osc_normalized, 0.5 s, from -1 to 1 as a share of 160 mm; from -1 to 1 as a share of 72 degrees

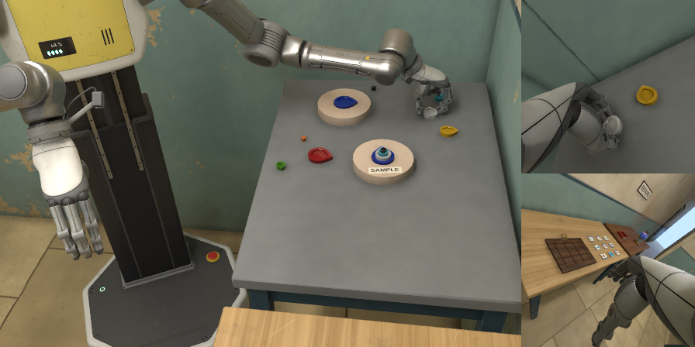R 560 -46 316, 0 0 -100, 100 0 0, 104, tips 9 -10 133, 25 112 135, 7 113 135, -11 113 131. L 150 851 16, 0 0 -100, -15 -99 0, 34, tips 14 -23 134, 26 -74 136, 7 -73 135, -11 -43 72. Base. Camera 1315 80 984, -74 17 -65, 30 95 -9

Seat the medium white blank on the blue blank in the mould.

[0.001, 0.002, -0.001, 0.000, 0.000, 0.000, -1.00, 0.000, 0.000, 0.000, 0.000, 0.000, 0.000, 0.000, 0.000, 0.000, 0.000, 0.000, 0.000, -0.015, -0.032, 0.128, -0.002, 0.002, -0.031, 0.67, 0.007, -0.081, -0.013, -0.006, 0.052, -0.007, 0.000, 0.012, -0.008, 0.000, 0.000, -0.026, 0.000, 0.000, 0.000]
